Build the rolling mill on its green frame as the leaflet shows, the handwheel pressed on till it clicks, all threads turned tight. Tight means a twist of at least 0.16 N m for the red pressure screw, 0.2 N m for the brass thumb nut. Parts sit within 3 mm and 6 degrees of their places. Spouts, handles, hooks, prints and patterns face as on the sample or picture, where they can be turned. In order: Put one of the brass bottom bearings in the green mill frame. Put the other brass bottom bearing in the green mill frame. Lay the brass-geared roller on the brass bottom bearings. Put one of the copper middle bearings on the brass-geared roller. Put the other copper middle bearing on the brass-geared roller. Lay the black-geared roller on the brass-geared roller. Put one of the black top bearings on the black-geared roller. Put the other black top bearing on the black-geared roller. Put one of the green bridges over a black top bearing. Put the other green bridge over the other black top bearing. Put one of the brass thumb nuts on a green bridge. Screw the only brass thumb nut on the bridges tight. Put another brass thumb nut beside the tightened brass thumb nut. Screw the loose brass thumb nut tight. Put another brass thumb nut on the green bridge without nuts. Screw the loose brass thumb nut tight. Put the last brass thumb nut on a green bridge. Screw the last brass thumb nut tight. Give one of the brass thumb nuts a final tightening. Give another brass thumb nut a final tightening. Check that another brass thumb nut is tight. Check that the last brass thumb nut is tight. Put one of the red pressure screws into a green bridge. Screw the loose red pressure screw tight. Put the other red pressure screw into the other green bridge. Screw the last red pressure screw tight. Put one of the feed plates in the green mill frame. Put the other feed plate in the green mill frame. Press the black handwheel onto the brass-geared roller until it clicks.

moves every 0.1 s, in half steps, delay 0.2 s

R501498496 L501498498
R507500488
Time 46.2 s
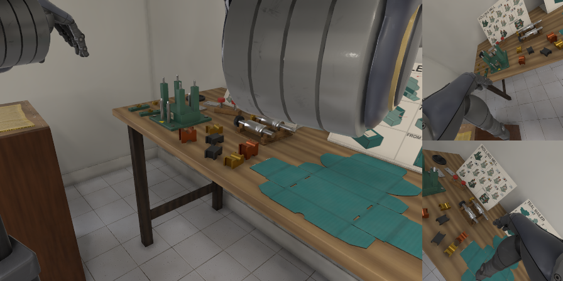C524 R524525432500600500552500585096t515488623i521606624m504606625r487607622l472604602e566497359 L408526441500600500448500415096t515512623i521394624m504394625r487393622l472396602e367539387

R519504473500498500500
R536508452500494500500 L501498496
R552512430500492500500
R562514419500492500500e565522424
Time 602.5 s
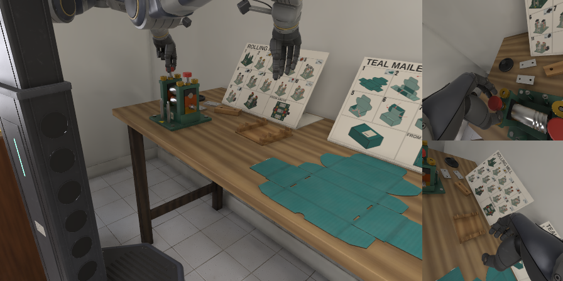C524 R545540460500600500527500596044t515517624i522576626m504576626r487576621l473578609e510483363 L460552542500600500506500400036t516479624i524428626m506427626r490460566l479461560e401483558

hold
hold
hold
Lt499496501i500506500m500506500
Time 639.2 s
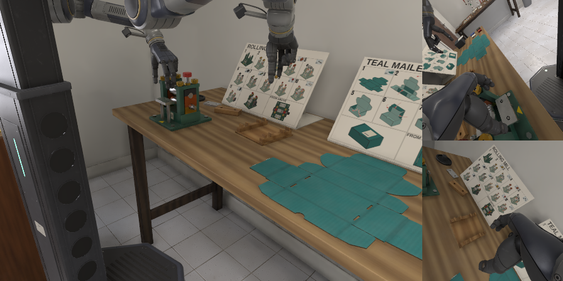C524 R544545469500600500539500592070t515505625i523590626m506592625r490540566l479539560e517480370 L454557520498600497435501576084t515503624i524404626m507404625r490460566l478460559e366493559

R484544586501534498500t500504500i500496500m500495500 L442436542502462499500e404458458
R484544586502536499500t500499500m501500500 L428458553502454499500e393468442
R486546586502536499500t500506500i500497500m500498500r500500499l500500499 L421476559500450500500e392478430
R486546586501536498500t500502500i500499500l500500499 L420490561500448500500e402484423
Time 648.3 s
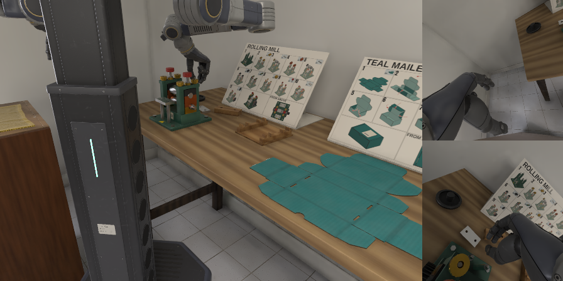C524 R485566549500600501574499567010t515535624i524560625m507560625r490540565l479539559e541506517 L353541549500600500456500410084t515503624i524404626m507404625r490460566l478460559e314492454

Rt500504500m500495500
R501498498t500504500i500496500m500495500
Rt500503500i500496500m500496500
Rt500504500i500496500e502526493
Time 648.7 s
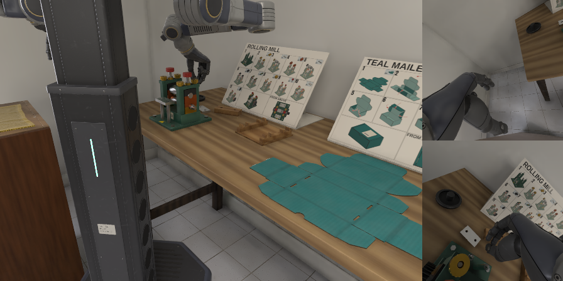C524 R485566549500600501574499567000t515540624i524556625m506553625r490540566l479539560e541506517 L353541549500600500456500410084t515503624i524404626m507404625r490460566l478460559e314493454

Rt500501500i500498500m500499500e502558485
Rt500508498i499497499m499496498r500500499l500500499e501566481
Rt501514494i498494497m499492496r500500497l500500497e496566480
Rl501500497e492566479
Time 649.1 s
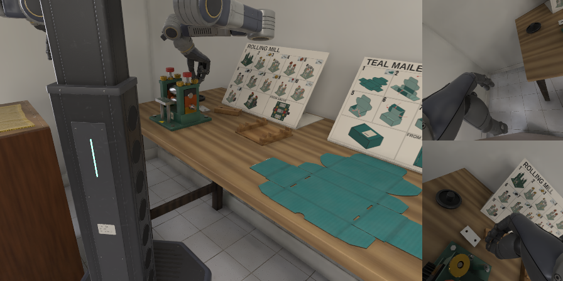C524 R485566549500600501574500567000t515542624i524552625m506551625r490540566l479539559e541516514 L353541549500600500456500410084t515503624i524404626m507404625r490460566l478460559e314492454

Rt500506498i500498500m500497499r500500498e492552481
R502504499502486499500t500499500i501503501m500503500e511506486
R503508503502470499500t500485501i502515501m500516501r500500501l500500501e533458490
R506514505500454500500t499474501i501522501m501526501r500500502l500500502e548444478
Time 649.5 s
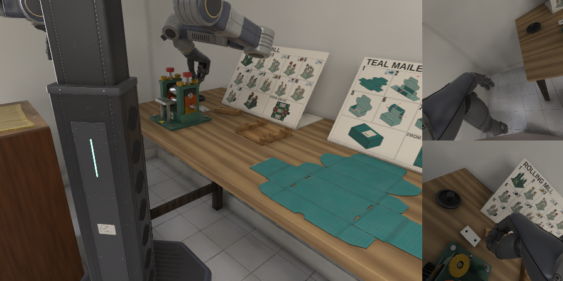C524 R485566549500600501572499570000t515543624i524553625m506551625r490540563l479539557e541524510 L353541549500600500456500410084t515503624i524404626m507404625r490460566l478460559e314492454

R506518505498440501500t499474500i500523499m500524500r500500502e555458454
R506518507500434500500i499514499r500500502l500500502e557478437
R504518507501432502500
R504520507501430502500m500502500
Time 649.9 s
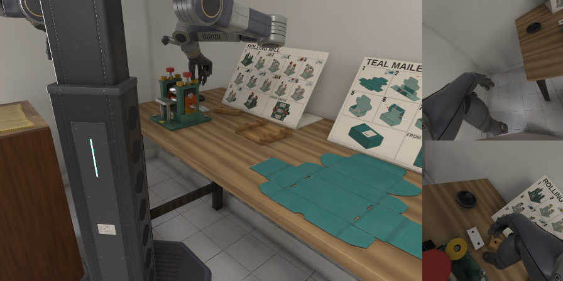C524 R486570551500600501537499593046t515516624i524578625m506578625r490540565l479539559e551516502 L353541549500600500456500410084t515503624i524404626m507404625r490460566l478460559e314492454

R505520509500430500500
R505520509500432500500e530448460
R504520507501432502500e518434478
R504520507501432502500
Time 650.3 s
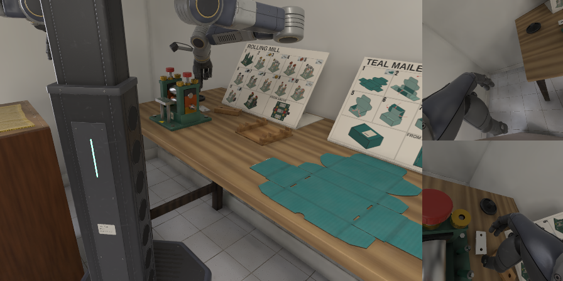C524 R487575553500600500485500599050t514514624i524579625m506579625r490540566l479539560e559508490 L353541549500600500456500410084t515503624i524404626m507404625r490460566l478460559e314492454

R504518507499432502500
R505514509501442502500
R505508511502458501500e477434534
R505508509502466499500e493490512
